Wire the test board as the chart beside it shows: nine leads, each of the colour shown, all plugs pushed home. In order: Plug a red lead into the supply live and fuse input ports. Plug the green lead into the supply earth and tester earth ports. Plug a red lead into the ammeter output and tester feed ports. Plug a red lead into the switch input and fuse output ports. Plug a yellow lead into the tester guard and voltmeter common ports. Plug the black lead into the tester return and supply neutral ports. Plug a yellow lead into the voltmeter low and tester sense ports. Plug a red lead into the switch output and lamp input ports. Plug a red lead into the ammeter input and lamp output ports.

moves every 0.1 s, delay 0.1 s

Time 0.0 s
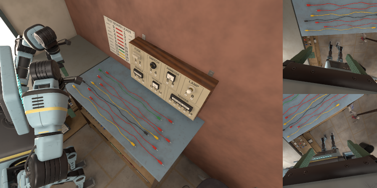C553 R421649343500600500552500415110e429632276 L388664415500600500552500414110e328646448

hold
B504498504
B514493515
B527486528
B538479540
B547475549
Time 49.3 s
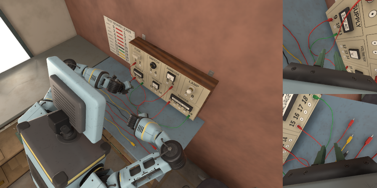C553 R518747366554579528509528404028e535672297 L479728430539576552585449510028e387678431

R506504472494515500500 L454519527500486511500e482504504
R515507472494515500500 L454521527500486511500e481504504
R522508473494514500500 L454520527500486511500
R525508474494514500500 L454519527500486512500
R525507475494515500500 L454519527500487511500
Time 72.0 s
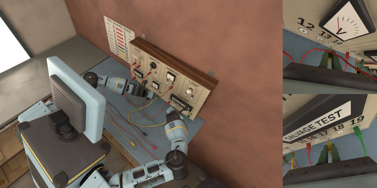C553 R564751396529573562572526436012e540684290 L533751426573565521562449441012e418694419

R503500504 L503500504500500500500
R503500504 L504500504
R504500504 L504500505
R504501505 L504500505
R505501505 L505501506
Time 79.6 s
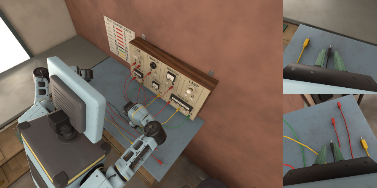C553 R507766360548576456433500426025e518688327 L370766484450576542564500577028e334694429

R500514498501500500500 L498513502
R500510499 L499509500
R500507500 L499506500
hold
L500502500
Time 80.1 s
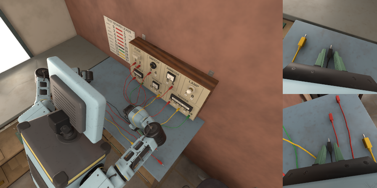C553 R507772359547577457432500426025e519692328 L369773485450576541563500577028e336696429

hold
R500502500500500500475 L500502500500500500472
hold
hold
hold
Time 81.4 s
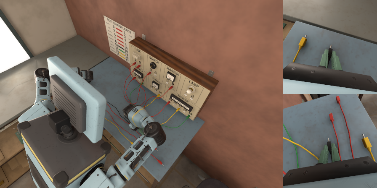C553 R506771360548577457433500426012e518692328 L370770485451577541564500577012e335696429

R503480502500494500500 L513465489500507500500
R508483502500493500500 L517460487500509500500
R514487501500490500500 L520458485500511500500
R518490500500488500500 L522457484500512500500
R521492498500487500500 L523456483500513500500
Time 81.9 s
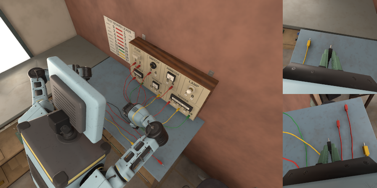C553 R510762361553577464445500417012e520685325 L378750478459577549577500564012e330692427

R522494498500487500500 L523456482500513501500
R523494499500487500500 L523458482500513501500
R523494499500486499500 L525460482500513500500e505486500
R522494499500486499500 L527469480500513500500e508486502
R521494499500486500500 L529481477500513500500e510487503
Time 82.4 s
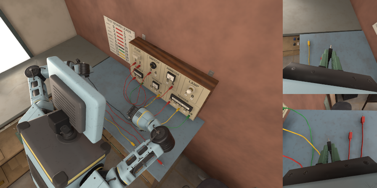C553 R523759360561576479468500405012e526679317 L392726468472576559590499543012e329687426

R522494498500487500500 L532497475500513500500
R523493499500487500500 L535508472500513500500
R522494499500486500500 L537517471500514500500
R522494499500486500500e508490479 L538521470500514500500
R522494499500487499500e508491478 L538523469500513500500
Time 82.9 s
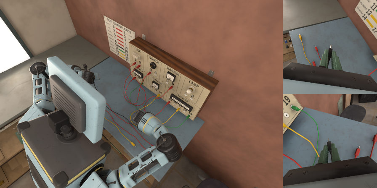C553 R535755359564577496493500400012e532675305 L410729453488576564598500519012e339683429

R521494498500487500500e511500474 L538523469500513500500e535497510
R521495498500487500500e515506470 L538523469499514500500e537499508
R522494500501486500500e511504471 L538522468499514500500e539502506
R520496502500486500500e508502476 L538523468500514500500e542506505
R519496506500487499500e507506478 L538522470500513499500e541507503
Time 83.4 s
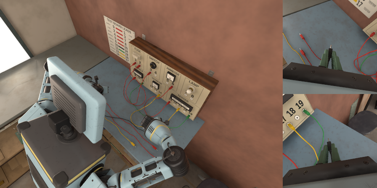C553 R545753359564576511516500401012e538674291 L429740437502576565600501496012e359682434

R518497511500487499500e507511482 L538520475500513499500e540508500
R516499514500486500500 L538518482500514500500e533507499
R515499516500486500500 L538514496500514500500e522505499
R515499518500487500500 L537508510500514500500e512502499
R514501518500487500500 L536505523500514500500e503502500
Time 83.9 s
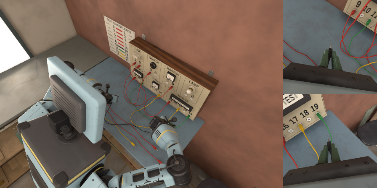C553 R555751365559576527541500409012e541677283 L450750427519576562596500471012e378686434

R514499519501486500500 L537501533500514500500
R514500518501486500500 L537500538500513500500
R513501517500487500500 L537499539500513499500e502501500
R513499517500488500500 L536498538500513499500e506499499
R513499517500490500500 L534498537500513500500e510500498
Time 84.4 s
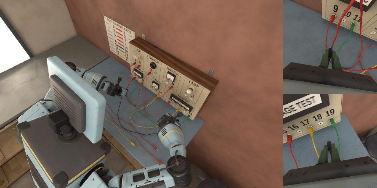C553 R563751376549576542565500424012e541679282 L472752445535576555584500446012e381687434

R513500516500492500500 L530499533500511500500e511503498
R512500515500494500500 L526498528501509499500e512503498
R510501512500496500500 L519500522501506499500
R509499510501497499500 L514498517500503500500
R506498507 L509498511500502500500
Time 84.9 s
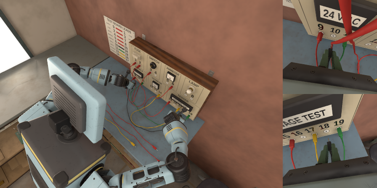C553 R570751384544576548574500432012e541680286 L487752460544576548574500433012e387688433

R503500504500499500500 L505500507
R502500502 L502500504
hold
hold
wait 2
L496500496
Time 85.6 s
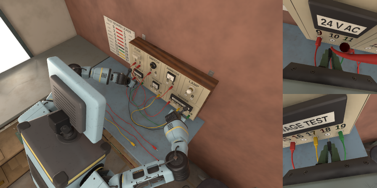C553 R571751386544576549575500433012e540681288 L489752462545576548573501431012e390689433

L490500492
L485500488
L481500484e483494503
L478500484
L478500485
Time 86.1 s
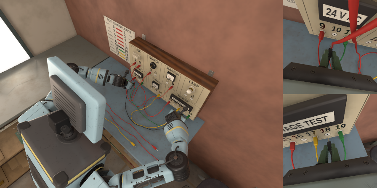C553 R571751386543576549575500433012e540681288 L483751457545575548573500431012e384688434

L482501488
L488500492
L494500495
L498500498
hold
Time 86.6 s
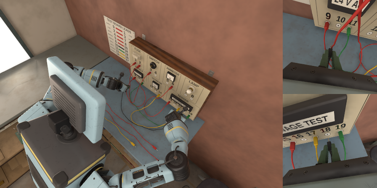C553 R571751386544576549575500433012e540681288 L474751451545576548573500431012e376687435

hold
L496500496
L492500490
L488500484
L488500480e493496500
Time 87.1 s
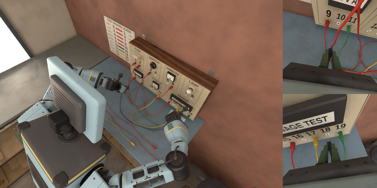C553 R571751386543576549575500433012e540681288 L472751448545576548573501432012e375687435

L497500480
L508500481
L513502484
L512500489
L507500495
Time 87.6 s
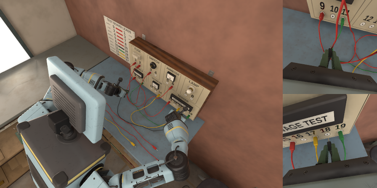C553 R571751386544576549575500433012e540681288 L473752439544576548573501431012e377687435

L502500498
hold
hold
hold
L496500496
L492500490
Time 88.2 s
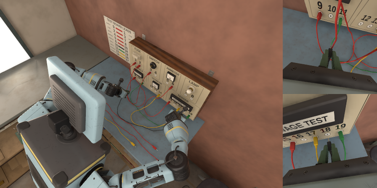C553 R571751386544576549575500433012e540681288 L474752438544576548573501431012e379687434

L488500484e493496501
L486500481
L488500483
L491500488
L495500494
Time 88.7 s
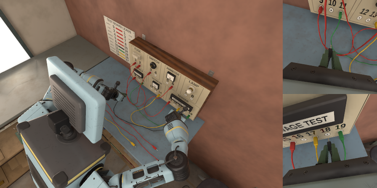C553 R571751386544576549575500433012e540681288 L469751431545576548573501431012e377686435

hold
hold
hold
L506498504
L512497509
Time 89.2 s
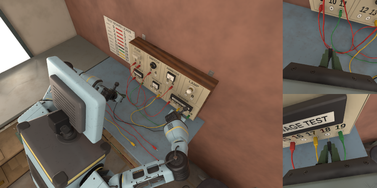C553 R571751386544576549575500433012e540681288 L467751429544576548573501431012e376687435

L518496515
L523496521e513498498
L525497525e515496497
L524498527
L522498527
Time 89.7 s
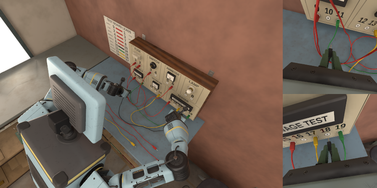C553 R571751386544576549575500433012e540681288 L479750439544576548573501432012e382686434

L519500526
L512501526
L506502524e502503500
L503503523e501501500
L504502522e501502500
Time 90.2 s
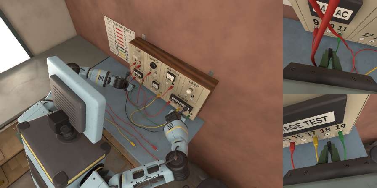C553 R571751386544576549575500433012e540681288 L486750452544576548573501431012e387688433

L506501519e504502499
L507502515e507501498
L506500511e506500498
L504501507e504502499
hold
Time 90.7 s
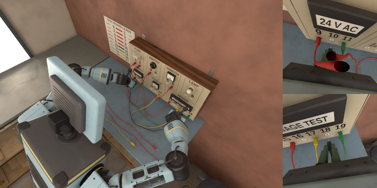C553 R571751386544576549575500433012e540681288 L489751462544576548573501432012e390688432

L501500501
hold
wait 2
R500500501 L500500501
R501499503 L502500502
R503499504 L503500504499501499500
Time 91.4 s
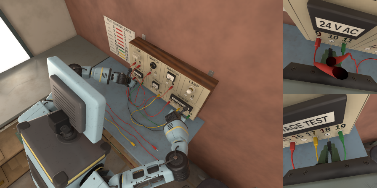C553 R571751386544576549575500433012e540681288 L490751463544576548573501431012e390689432

R503499505 L504499504
R503499505 L503499505500500499500
R503499504 L504500503
R504500503 L504500504
R504500504 L504500504
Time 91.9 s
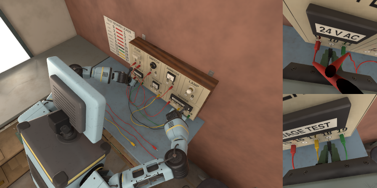C553 R572751388544576549575500433012e540681290 L491751465546575547572499431012e392690432

R504500504 L503500504
R503500505 L504500504
R504500505500499500500 L505500505
R505500506 L505500506
R505500507 L505500506
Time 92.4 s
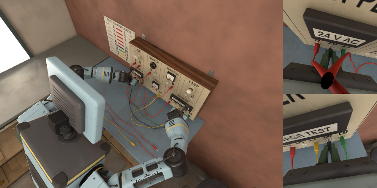C553 R574751390543576548575500433012e539682292 L493751466546576547572499431012e394690431

R505500507 L506500506
R506500508 L507500508
R508500509 L508500509
R509500511 L509500510
R508500509 L508500509
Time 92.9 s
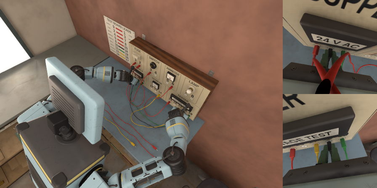C553 R576751391543577548575500434012e539683294 L494751468545576547573499431012e395691431

R508500510 L509500510
hold
R508500510
hold
hold
R505500506 L505500506
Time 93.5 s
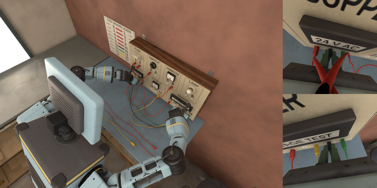C553 R576751391542577547575500433012e538683295 L494751468545577546573499431012e396691430

R502500503502500499513 L502500502502500498513
R501500503 L501500501
hold
hold
R499499498 L499498499
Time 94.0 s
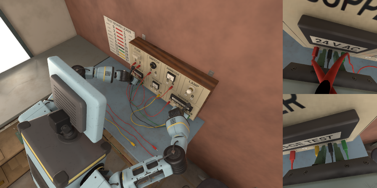C553 R576751392543576548574500433025e539683294 L495751468546575547573499431025e395691431

R498498497 L497498497
R496496494 L494496494e493493502
R491493489500502500500 L488492488500498500500e489490503
R486491484500503500503e501487486 L482490481500496500503e485487503
R482489480500505500500 L474490474500494500500
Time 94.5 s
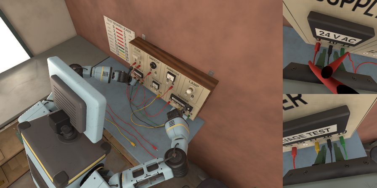C553 R574749389544576548574500432025e540681291 L492749465545575548573499432025e392689432

R480491477500508500500 L469491469500491500500
R478498476500512500500 L465497465499488500500
R477498478500514500500 L464498463499487500500e486494502
R475501480500515500500 L463501462500486501500e491494501
R473502483500516500500 L462501462500485501500e495493500
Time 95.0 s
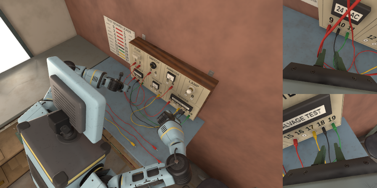C553 R561746376553576538559500419028e540676284 L472745446535575556586499448028e381684434

R471503486500516500500 L461501463500485500500e496494500
R470505487499516500500 L459502467500485501500
R469506487499516500500 L458503477499485501500
R468506487500516500500 L456504488499484501500
R468505487500515500500e492497522 L452505502500484501500e477503503
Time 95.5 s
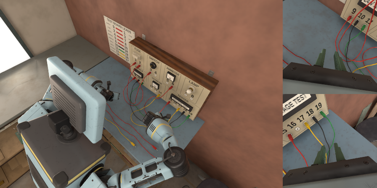C553 R547747369561576523535500406028e538674290 L453746430520575563596499471028e378683434

R469505487500515500500 L450506514500485501500e467503502
R469505487500516500500 L449506520500485500500e459504501
R468505488500516500500 L449506522500485500500e456507499
R468505487500516500500 L448507523500485501500e455509496
R468505487500516500500 L448507523499485501500e453510493
